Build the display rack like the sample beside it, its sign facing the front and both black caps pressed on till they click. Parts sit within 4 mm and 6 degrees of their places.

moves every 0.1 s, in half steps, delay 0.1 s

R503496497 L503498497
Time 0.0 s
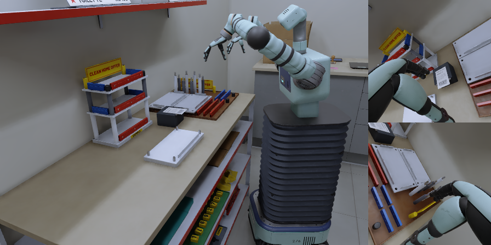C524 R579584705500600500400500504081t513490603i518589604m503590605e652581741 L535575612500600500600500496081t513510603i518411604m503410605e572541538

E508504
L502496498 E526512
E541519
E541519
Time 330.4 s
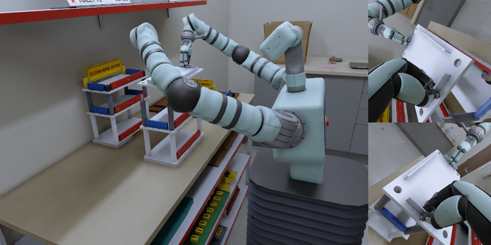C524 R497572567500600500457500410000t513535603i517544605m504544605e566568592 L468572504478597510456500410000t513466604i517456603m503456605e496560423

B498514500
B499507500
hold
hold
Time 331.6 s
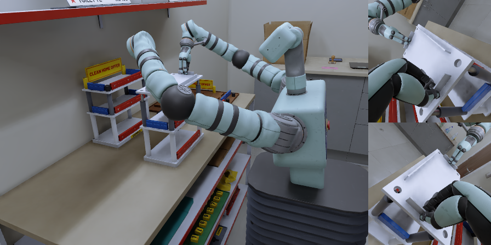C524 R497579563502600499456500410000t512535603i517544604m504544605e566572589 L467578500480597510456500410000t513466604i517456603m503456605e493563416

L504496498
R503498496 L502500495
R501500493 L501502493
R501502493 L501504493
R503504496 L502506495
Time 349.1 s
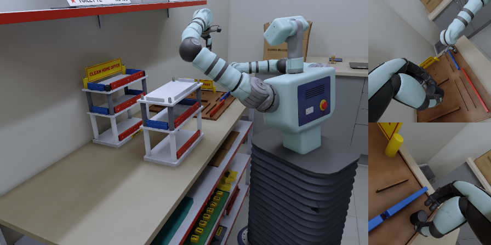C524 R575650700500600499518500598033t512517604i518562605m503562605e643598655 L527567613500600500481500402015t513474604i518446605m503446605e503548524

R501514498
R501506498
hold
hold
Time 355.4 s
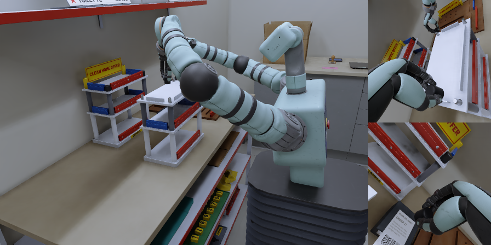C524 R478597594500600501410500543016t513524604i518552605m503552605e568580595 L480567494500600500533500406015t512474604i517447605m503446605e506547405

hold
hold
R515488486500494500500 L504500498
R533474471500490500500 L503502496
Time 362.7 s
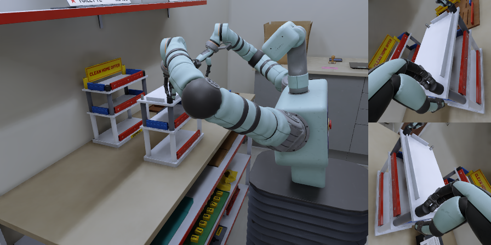C524 R515581556498600500406498467029t512518604i518559605m504559604e587576603 L483581489499600503533503406028t512482605i518441604m503441604e505554396

R494532505m500502501 L492532502m500498502
Rm500502502
R492526506i500502502 L492526502i499497502
R494516505i500503502m500503502 L491518500m500497503
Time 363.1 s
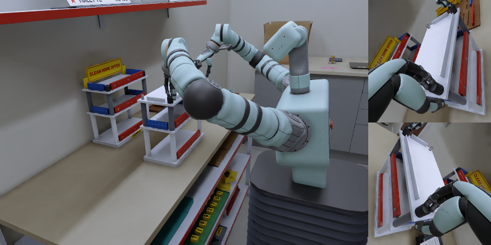C524 R515581556497600499406496467028t512518604i518559604m504559604e587577603 L484581489499600504533504406028t512482605i518441604m503441604e504555396

R496506502 L494508501i500496502m500497503
R498498501 L497498499
R500490500m499502501 L501490497495500498500m501497502
R504482498m499501501 L504484498
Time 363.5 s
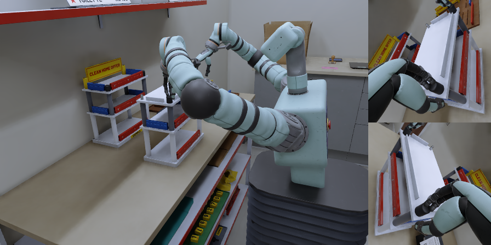C524 R515581556499600499406499467031t512518604i518561606m504561606e587575603 L483581489500600501533501406030t512482605i518439606m503440606e505554397

R506480495i500500499m500499500 L505482497i500501500m500499500
R507486497i500499499m500498499 L507486497i500502499m500501498
Lm500502498
Ri500499500m500499499 L502498499
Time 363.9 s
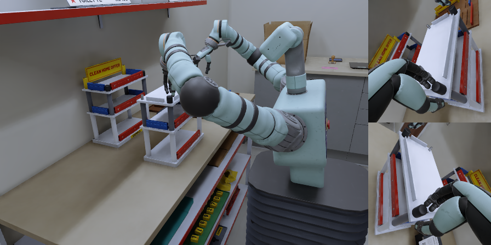C524 R515578556500600500406500467030t512518604i518561605m503561606e586573602 L483578489500600500533500406030t512482605i518439606m504439606e505553397

hold
hold
hold
L502498499
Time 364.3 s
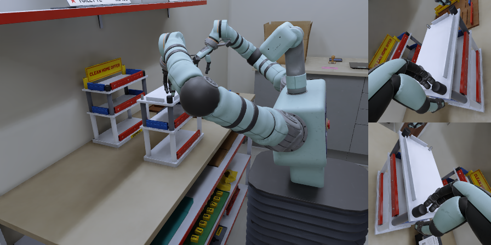C524 R515578556500600500406500467030t512518604i518560606m503560605e586573602 L483578489500600500533500406030t512482605i518440605m504440605e505553397

R502498499
hold
R502500499
hold
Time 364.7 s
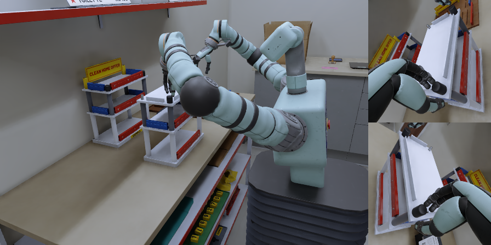C524 R515578556500600500406500467030t512518604i518560606m503560605e586573602 L483578489500600500533500406030t512482605i518440605m504440605e505553397

R503496501 Lt500497500i500503500m500502500
R508486507500504500500 L497488495t500494500i500505500m500505500
R514478520500510500500 L491476486i500505500
R529482546500520500500 L473474466503500501500t500499500i500501500m499500500
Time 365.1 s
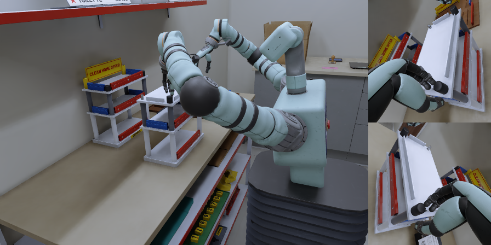C524 R516577558500600500405500469030t512518604i518560606m503560605e587572602 L482577488500600500533500406023t512478605i518443605m504442605e505553397

R545492571500532500500 L452480445505500502500t501487497i500509498m500504499
R550496582500536500500 L442486435505500502500t500499500i500502500m500502500e508516470
R551496584500536500500 L440486431504500503500t501489497i500507498m500504499
R551498584502536499500 L440484431504502503500t500504501i500497501m500501501
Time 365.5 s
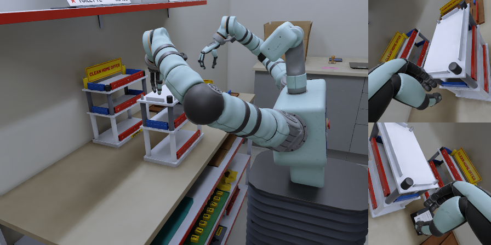C524 R525575573500600500400500492030t512518604i518560606m503560605e601571605 L471573476499600504533504406012t513472604i518448605m504446605e507556392

R548498581502536499500 L443486436
R537498564500528500500 L457490452503500501500
R525498543502520499500 L472494469
R515498522 L488494484501500502500
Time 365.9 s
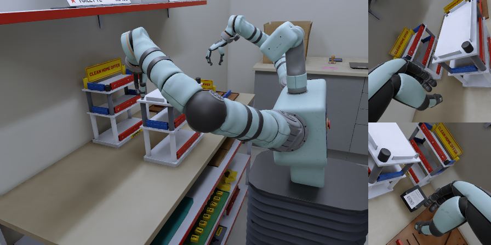C524 R534575589499600500401499516030t512518604i518560606m503560605e616570605 L459571464499600507532507406016t513474604i518446605m504446606e508559388

L497496495t500501500m500500499
R502498499500500500500
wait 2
R504496498
hold
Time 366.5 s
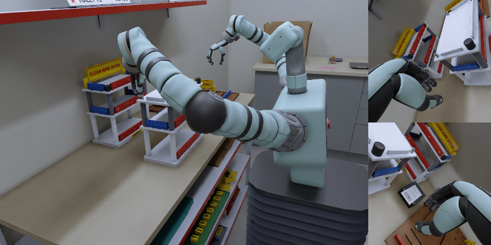C524 R535575591500600500402500518030t512518604i518560606m503560605e618570605 L458570463498600507532507406017t513475604i518446606m504446605e508559388

L504496498
hold
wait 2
B501495497
B502486490
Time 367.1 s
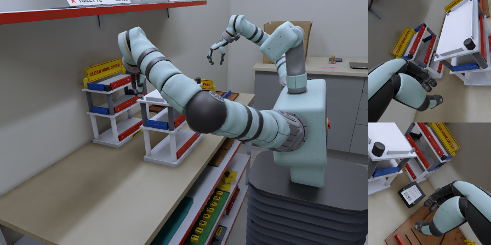C524 R535575591500600500402500518030t512518604i518560606m503560605e618570605 L458570463498600507532507405017t513475604i518446606m504446605e508559388

B504475483
B505464476
B506455469
B507448464
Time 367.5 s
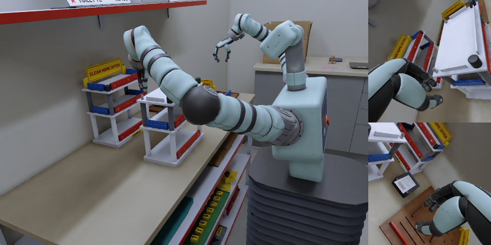C524 R546575607500600501403500524030t512518604i518560606m503560605e628570614 L462571484499600507526507404017t513475604i518446606m504446605e507559403

B508442461
B508438458
B508436456
B508436456
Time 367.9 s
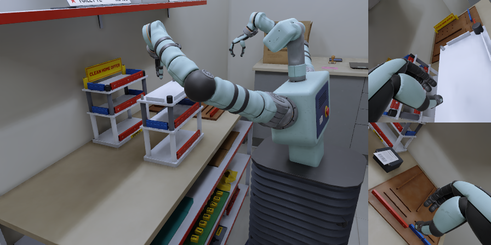C524 R572575639500600500407500536030t512518604i518560606m503560605e653570634 L473570527500600507514507401017t513475604i518446606m504446605e508559439

B507438458
B507441460
B507447464
B506455469
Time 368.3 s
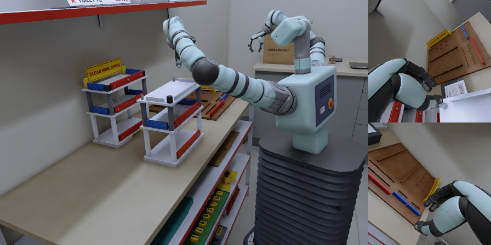C524 R604575668500600500412500548030t512518604i518560606m503560605e684570653 L492570570500600507501507400017t513475604i518446606m504446605e514559478

B505463475
B504473481
B503484489
B502493495
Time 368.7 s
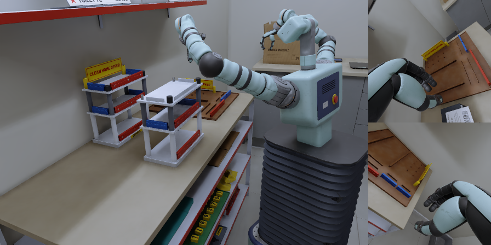C524 R623576682500600500416500554030t512518604i518560606m503560605e703570662 L504570592500600507494507400017t513475604i518446606m504446605e520559501

B504494495
B510489489
R503500505 B518480482
B525472475
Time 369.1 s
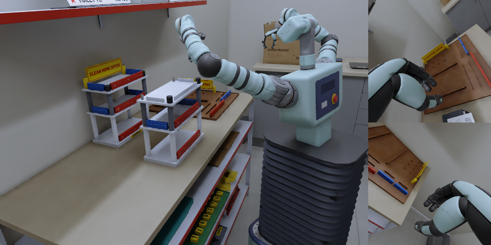C524 R626574684500600501417500556030t512518604i518560606m503560605e708570665 L504570598501600508491508401017t513475604i518446606m504446605e520559509

B531464469
B535459464
B538455460
B540452457
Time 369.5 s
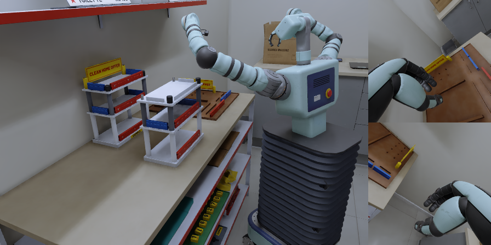C524 R644576710500600500424500564030t512518604i518560606m503560605e721570678 L515571636502600507481507402017t513475604i518446606m504446605e520559541

B541450456
B541450456
B541452458
B538455460
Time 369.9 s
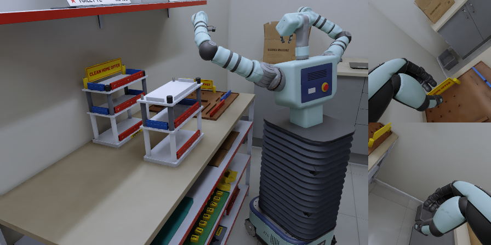C524 R671575736500600500433500574030t512518604i518560606m503560605e743570694 L533570680503600507468507405017t513475604i518446606m504446605e525559584

B534459464
B530465469
B524472475
B517480481
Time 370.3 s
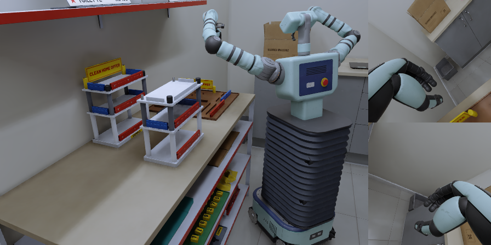C524 R696576755500600500441500581030t512518604i518560606m503560605e763570705 L552570714503600506458507409017t513475604i518446606m504446605e534559621

B511488489
hold
hold
hold
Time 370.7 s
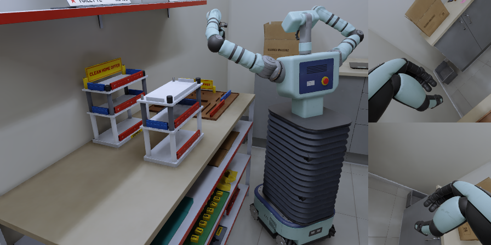C524 R702575758500600500443500582030t512518604i518560606m503560605e770570709 L557570722503600506456507411017t513475604i518446606m504446605e538559633

hold
hold
L502500505
L492512506
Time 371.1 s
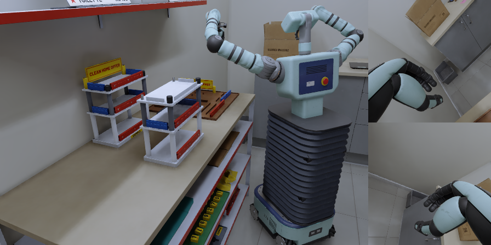C524 R701575758500600500443500582030t512518604i518560606m503560605e770570709 L556570721504600506456507411017t513475604i518446606m504446605e538559633

L476528507
L459548513497500501500
L448564520
L444572525497500501500
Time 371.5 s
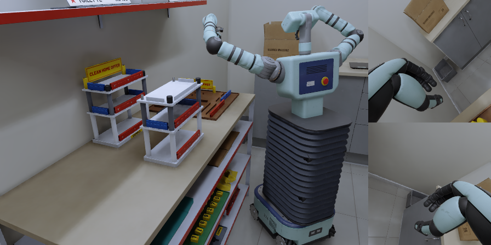C524 R701575758500600500443500582030t512518604i518560606m503560605e770570709 L550579724503600505456506411017t513475604i518446606m504446605e537561634

L444574527
L442574526499498504500
L443572524499498504500
L444572525e499522538
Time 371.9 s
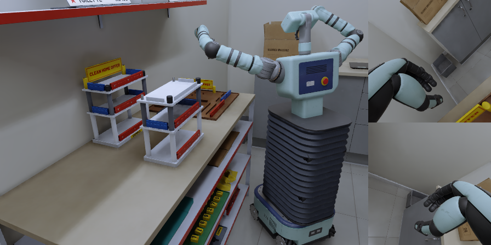C524 R701575758500600500443500582030t512518604i518560606m503560605e770570709 L537596731502600503456504410017t513475604i518446606m504446605e535568638

L444574525497500501500e502528541
L443572524497500503500e502540547
Re496502505 L442572526499498504500e502556554
L446570527499498504500e506564560
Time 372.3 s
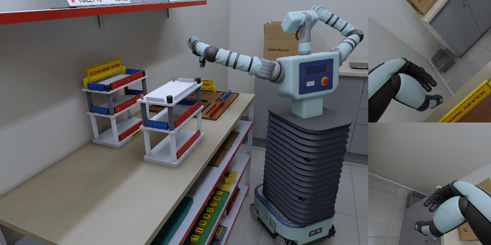C524 R701575758500600500443500582030t512518604i518560606m503560605e770570709 L524613737501600501456501410017t513475604i518446606m504446605e535574647

L451568523e511568559
L471556511499500502500e510552538
L489538502e506532519
L499514497
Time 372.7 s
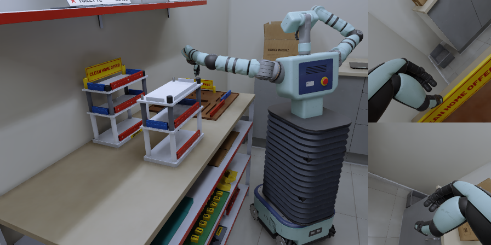C524 R701575758500600500443500582030t512518604i518560606m503560605e770570709 L515628741500600500456500410017t513475604i518446606m504446605e537588657

L503502497
hold
hold
hold
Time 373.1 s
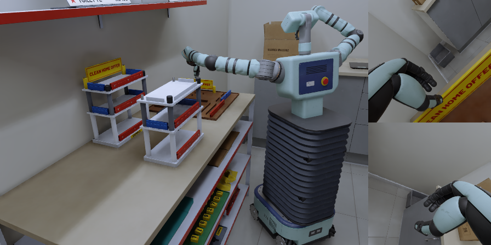C524 R701575758500600500443500582030t512518604i518560606m503560605e770570709 L515629741500600500456500410017t513475604i518446606m504446605e537589657

hold
L500508494500498500500
L501520492
L500524494
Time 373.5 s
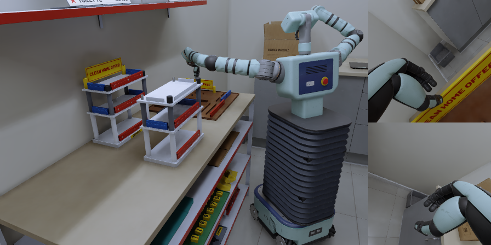C524 R701575758500600500443500582030t512518604i518560606m503560605e770570709 L515631741500600500457500410017t513475604i518446606m504446605e536590657

L499522496
L501520496
L503514497
L503506499
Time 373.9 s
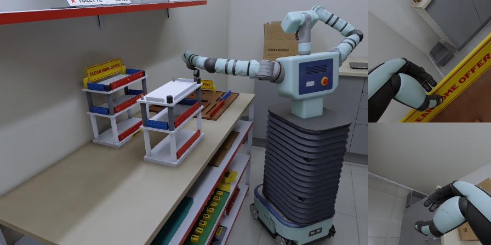C524 R701575758500600500443500582030t512518604i518560606m503560605e770570709 L514636740500600500457500410017t513475604i518446606m504446605e536592656

hold
hold
L501496496
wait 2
Lt500495500i500506500m500504500
hold
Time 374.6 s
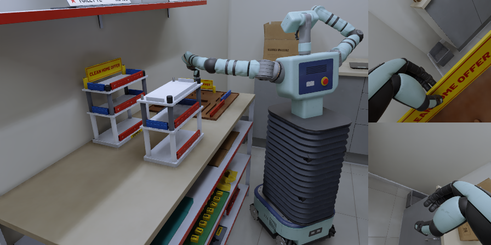C524 R701575758500600500443500582030t512518604i518560606m503560605e770570709 L514637740500600500457500410017t513475604i518446606m504446605e536593656

Lt500495500i500506500
Lt500495500i500506499m500504500
Lt500496500i500506500m500504500
Lt500495500i500506500m500504500
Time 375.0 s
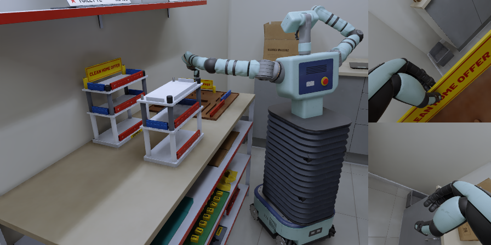C524 R701575758500600500443500582030t512518604i518560606m503560605e770570709 L514637740500600500457500410005t513470605i518453605m504451605e536593656

Lt500500499i500501500m500504500
Lt500500499i500500499m500504500
Lt500498499i500501499m500503500
Lt502479492i499514494m500504497
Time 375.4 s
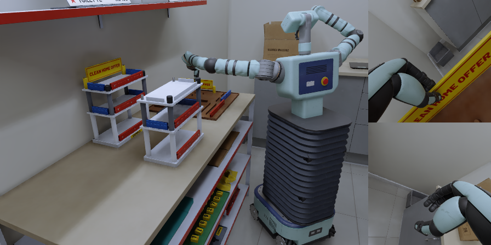C524 R701575758500600500443500582030t512518604i518560606m503560605e770570709 L514637740500600500457500410003t513471605i518456606m504455605e536593656

Lt505463480i497524487m500508494
Lt508454467i495530480m501513491
L501486496i493528481m501511493
L501468496i495530480
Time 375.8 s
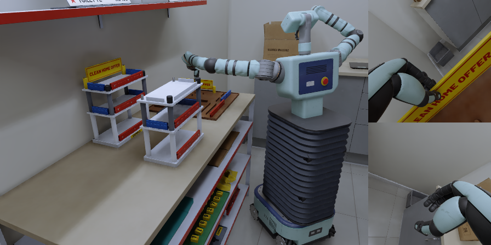C524 R701575758500600500443500582030t512518604i518560606m503560605e770570709 L514637740500600500457500410000t513468604i519458606m503457604e536593656

L508442494502494501500t507456468i495531479m502512493
L519418490500484500500t507457469
L529406485500478500500
L533402484500474500500i496532479m503514492e497444467
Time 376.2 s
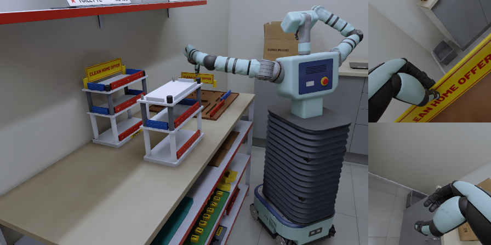C524 R701575758500600500443500582030t512518604i518560606m503560605e770570709 L517623739500600500465500406000t512467604i518457606m501456604e535587652

L533404484501472498500
L533404484501472498500
L531406484500472500500
L531402485500472500500
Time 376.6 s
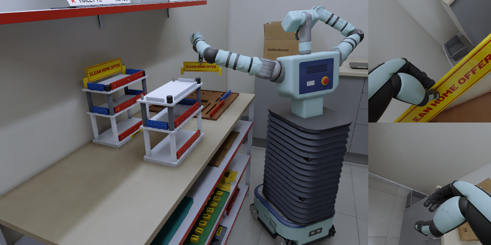C524 R701575758500600500443500582030t512518604i518560606m503560605e770569709 L524602736500600500485500401000t512467604i518457606m502455604e534576644

L531402484501472498500
L531402484501472498500
L531402484500472500500
L533404484500474500500
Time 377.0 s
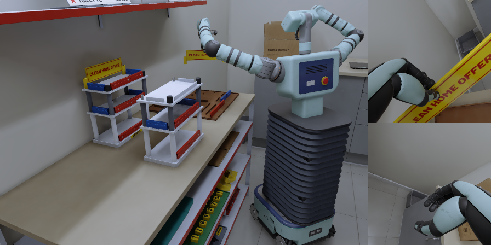C524 R701575758500600500443500582030t512518604i518560606m503560605e770569709 L530581733500600501507501400000t512467604i518457606m502455604e536567642

L533406484500474500500e528450512
L531408485500474500500e531452515
L526422486500478500500i496533478m502515491e527460520
L519442490500484500500
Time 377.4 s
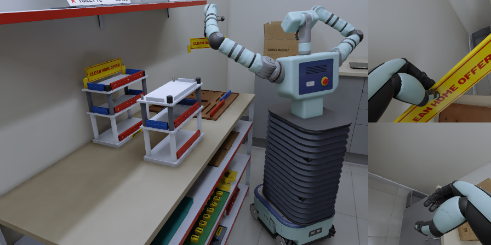C524 R701575758500600500443500582030t512518604i518560606m503560605e770570709 L537562730500600501527501404000t512467604i518457606m502455604e541557643

L510466491500490500500
L504486495
hold
hold
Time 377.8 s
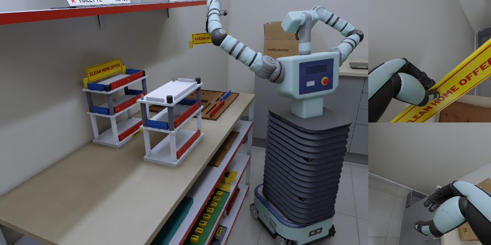C524 R701575758500600500443500582030t512518604i518560606m503560605e770570709 L539556729500600500533500406000t512467604i518457606m504455605e544552645

hold
L501496496 B498503503
B491510514
B482519528
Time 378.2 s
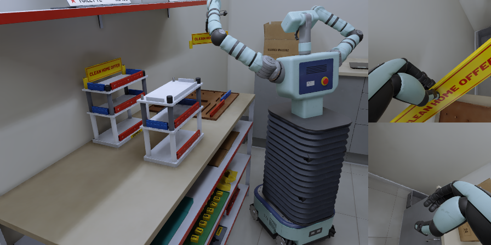C524 R700576758500600500443500582030t512518604i518560606m503560605e769570709 L538556728500600500534500406000t512467604i518457606m504455605e544552644

B473528541
B466536552
B462541559
B460543562
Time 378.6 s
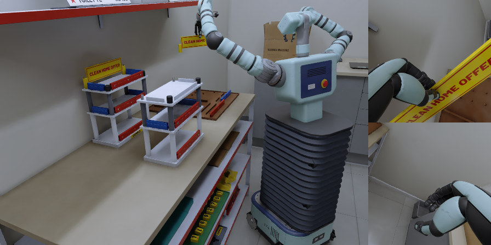C524 R673575744500600500432500573030t512518604i518560606m503560605e752570706 L516556691500600500546500411000t512467604i518457606m504455605e535552614

B460542561
Lt509458469 B462538556
B468533549
B476526538
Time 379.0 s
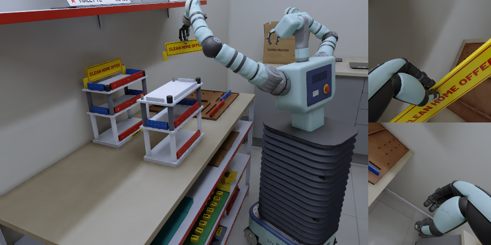C524 R640575719501600501420500560030t512518604i518560606m503560605e725570697 L496556640500600501561500421000t512467604i518457606m504455605e529552568

B485516524
B493507511
B499508509
B500519520
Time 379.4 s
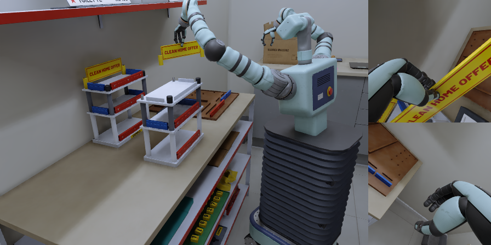C524 R630575710500600501416500554030t512518604i518560606m503560605e713570692 L492556621500600501566500425000t512467604i518457606m504455605e529552548

B498533534
B496545547
B496554556
B495559561
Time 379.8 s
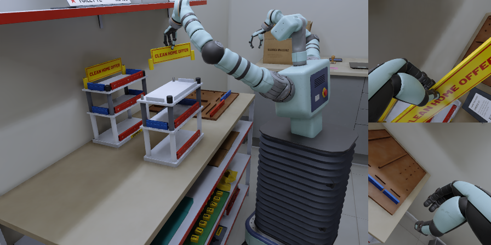C524 R604576697500600500410500544030t512518604i518560606m503560605e692570688 L476556592500600500575500434000t512467604i518457606m504455605e523553525

B494560563
B495556560
B496550554
B496541544
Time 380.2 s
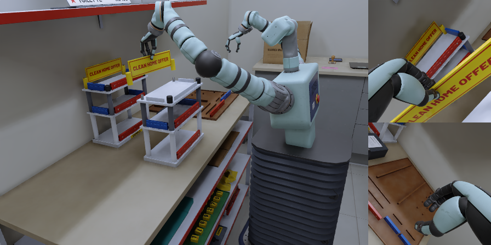C524 R564575665500600501404500527030t512518604i518560606m503560605e653570674 L459556538500600501586500449000t512467604i518457606m504455605e518552483

B497529531
B499516517
Lt510458469
hold
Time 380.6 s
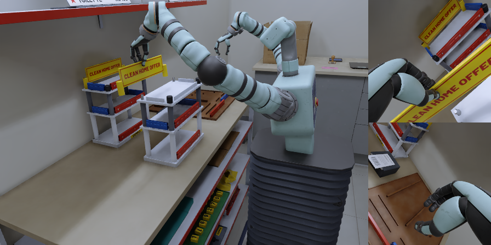C524 R550575648500600501402500519030t512518604i518560606m503560605e634570664 L455556513500600501590501456000t512467604i518457606m504455605e519552460

hold
hold
hold
hold
